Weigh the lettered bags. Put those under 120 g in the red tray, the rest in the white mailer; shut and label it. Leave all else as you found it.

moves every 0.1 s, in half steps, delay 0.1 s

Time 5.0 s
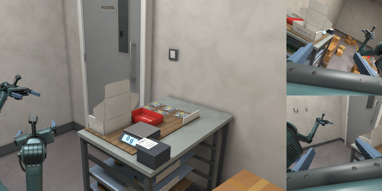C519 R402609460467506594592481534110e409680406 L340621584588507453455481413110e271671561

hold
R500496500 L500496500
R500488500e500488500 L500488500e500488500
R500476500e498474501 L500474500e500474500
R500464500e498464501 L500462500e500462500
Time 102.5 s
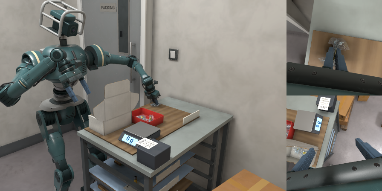C519 R433598516548586486473500404110e347597515 L529665673532589532570500429008e482595721

L511448420486510487500
L512450401481516483500
L514452392479522480500
L515454391481526479500
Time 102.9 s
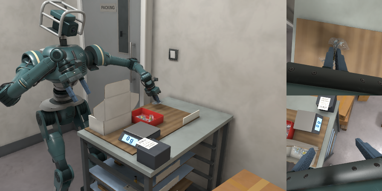C519 R433598516548586486473500404110e347597516 L532654655543589518563486424008e484599716

L516456396485530479500e516524456
L516458400491532477500e516522456
L516462405494532478500e515520454
L516464412498532480500
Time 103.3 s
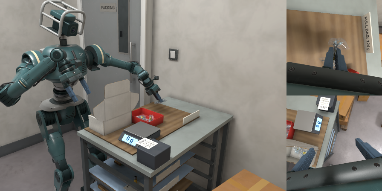C519 R433598516548586486473500404110e347596516 L535645633558581499541470414008e487605708

L517466418501534481500
L516468424503536482500
L516470428505536485500
L515472431508536486500
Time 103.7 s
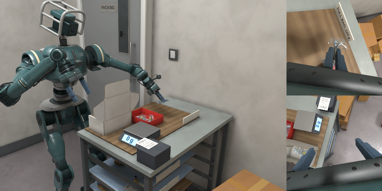C519 R433598516548586486473500404110e347596516 L539638616566574484514468406008e490608698

L514474432508536486500
L508476435509536488500
L502482436510536489500
L494488439511536491500
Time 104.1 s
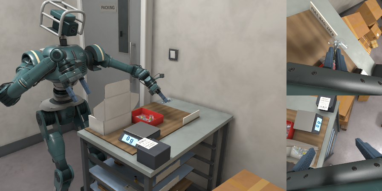C519 R433598516548586486473500404110e347596516 L542633601566569472486475404008e492608690

L485496442512536493500
L476500447510536494500
L470506448510536494500
L468510454513536495500
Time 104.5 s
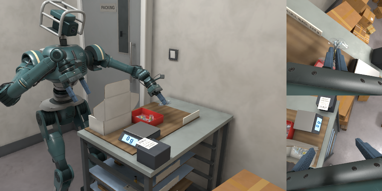C519 R433598516548586486473500404110e347596516 L538633589561569461460484410008e493608684

L467512455514536496500
L465512456512536497500
L466512457511536498500
L465514460513538499500
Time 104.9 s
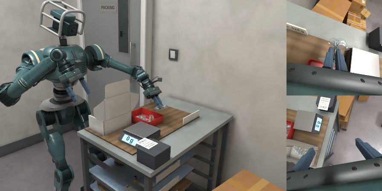C519 R433598516548586486473500404110e347596516 L531636579551572453437494423008e494608679

L466514462513536499500
L465514460512536500500
L465514460513536502500
L466514462513536502500
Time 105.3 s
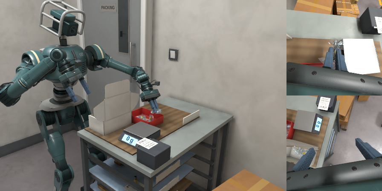C519 R433598516548586486473500404110e347596516 L524639570537577448418500442008e494608673

L464516463513536502500
L464516463513536502500
L464518463512538505500
L467518464512538505500
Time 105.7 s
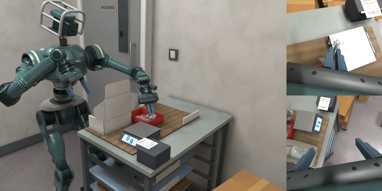C519 R433598516548586486473500404110e347596516 L516643562521583448406503466008e494607665

L467520464512536505500
L467522464512534505500
L473526469508522502500
L480526474504512502540
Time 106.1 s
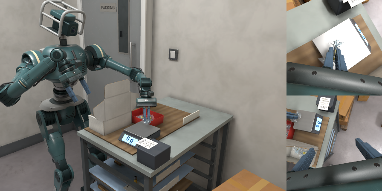C519 R433598516548586486473500404110e347596516 L509647554504588452400500492008e492606655

L492518486501504502540
L498506497500500500540
L500500500499498498540
L500500500500500500537
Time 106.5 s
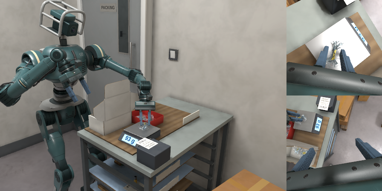C519 R433598516548586486473500404110e347596516 L507650552503588453400500494036e491607651

hold
L500500500500500500500
hold
hold
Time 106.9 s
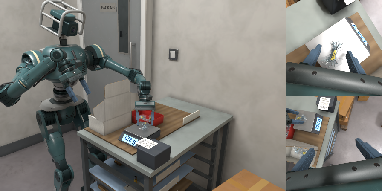C519 R433598516548586486473500404110e347596516 L507650552503588453400500494069e491607651

hold
hold
hold
hold
hold
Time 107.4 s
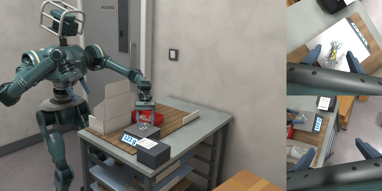C519 R433598516548586486473500404110e347596516 L507650552503588453400500494069e491607651

hold
hold
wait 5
L500506500
L500512500500500500460
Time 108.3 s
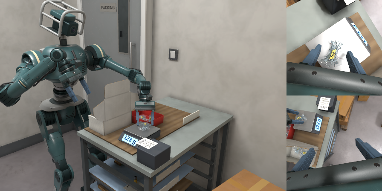C519 R433598516548586486473500404110e347596516 L508650552503588453400500494069e491607651

L500512500500500500460
L500506500500500500460
L500500500500500500460
L500500500500500500460
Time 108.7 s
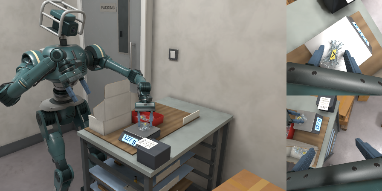C519 R433598516548586486473500404110e347596516 L508652552503588453400500494049e490608651

L500500500500500500460
hold
hold
hold
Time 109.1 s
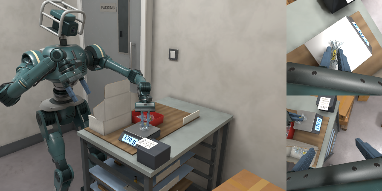C519 R433598516548586486473500404110e347596516 L508652552503588453400500494014e490608651

hold
L500494500
L499468503498502501500
L498436504495506503500
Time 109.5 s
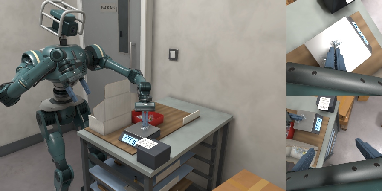C519 R433598516548586486473500404110e347596516 L507652552503588453400500494004e490607651

L495406503490512506500
L489392504485518511500
L481388507483520510500
L470388508483522510500
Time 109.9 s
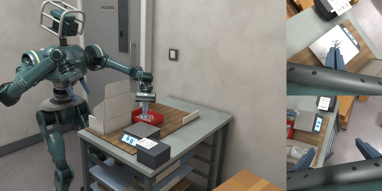C519 R433598516548586486473500404110e347596516 L506635553495585447400495502003e493602654

L462392510484522509500
L456394512483520507500
L451400515484520505500
L443404517486520504500
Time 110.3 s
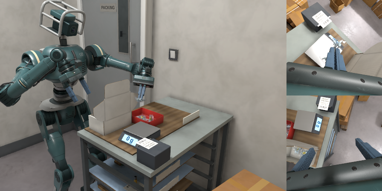C519 R433598516548586486473500404110e347596516 L499611555481577439402491519003e496597657

L437408523487518501500
L429418530488516500500
L422430534492516498500
L415442540494516497500
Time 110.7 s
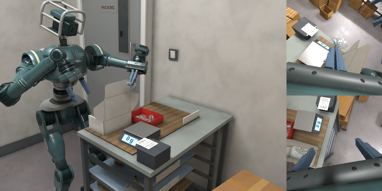C519 R433598516548586486473500404110e347596516 L485592559472570435406492532003e497592659

L410464548496514493500
L408486553497512490500
L416520554500512488500
L428550551503510489500
